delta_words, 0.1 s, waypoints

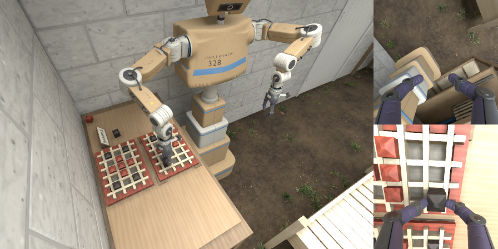R -93 829 538, 0 100 -1, 47 0 -88, 28, tips 0 -22 146, 0 23 146. L 465 741 804, 0 100 0, -2 0 -100, 45, tips 0 31 146, 0 -31 146. Base. Camera 1718, 1 73 69, 100 -1 0

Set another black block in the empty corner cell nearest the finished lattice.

R left 2 down 8 close 14t500520492i500472488 L right 0 close 1t500500500i500500500 B500500500
